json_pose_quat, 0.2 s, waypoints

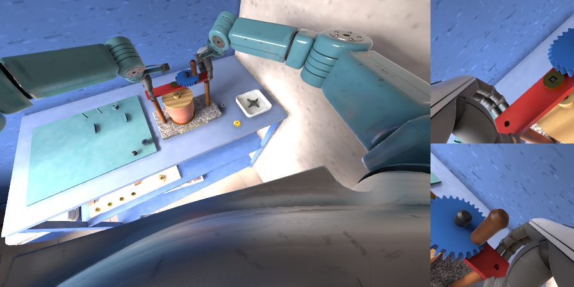R 648 -133 212, 0 0 -100, 98 21 0, 37, tips 15 20 124, 23 73 125, 7 73 125. L 600 102 213, 0 0 -100, -98 -21 0, 37, tips 15 -21 124, 24 -73 125, 6 -74 125. Base. Camera 101 -17 625, 46 -13 -88, -27 -96 0
{"right": {"position": [0.648, -0.133, 0.212], "rotation": [0.002, -0.630, -0.777, 0.001], "gripper": 0.037, "thumb": [0.015, 0.020, 0.124], "index": [0.023, 0.073, 0.125], "middle": [0.007, 0.073, 0.125]}, "left": {"position": [0.600, 0.102, 0.213], "rotation": [0.001, 0.776, -0.630, 0.000], "gripper": 0.037, "thumb": [0.015, -0.021, 0.124], "index": [0.024, -0.073, 0.125], "middle": [0.006, -0.074, 0.125]}, "base": [0.000, 0.000, 0.000]}

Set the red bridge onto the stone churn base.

{"right": {"position": [0.647, -0.132, 0.201], "rotation": [0.001, -0.629, -0.777, 0.001], "gripper": 0.023, "thumb": [0.019, 0.060, 0.109], "index": [0.021, 0.051, 0.119], "middle": [0.006, 0.053, 0.118]}, "left": {"position": [0.599, 0.102, 0.202], "rotation": [0.000, 0.776, -0.630, 0.000], "gripper": 0.023, "thumb": [0.019, -0.060, 0.109], "index": [0.022, -0.053, 0.120], "middle": [0.006, -0.055, 0.118]}}
